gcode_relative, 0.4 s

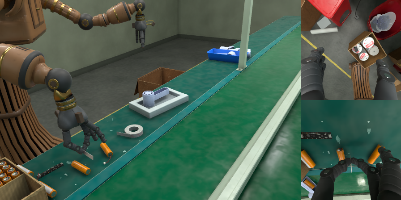R 395 -731 806, 15 -14 -98, 72 70 1, 0, tips 0 -7 144, 23 75 146, 0 6 146, -23 75 146. L 699 237 910, 0 0 -100, 0 -100 0, 126, tips 0 76 145, 23 -74 147, 0 -74 147, -23 -74 147. Camera 548 -1466 1307, 10 90 -43, 99 -13 -5

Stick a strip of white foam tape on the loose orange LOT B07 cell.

T1 G91 G1 X-19.1 Y-21.1 Z-6.3 A0.0 B-0.2 C0.8 S0.0
T1 M100 (thumb) 0.0 -11.0 5.1
T1 M100 (index) 0.0 -0.5 -0.3
T1 M100 (middle) 0.0 18.5 11.2
T1 M100 (ring) 0.0 -1.2 0.1
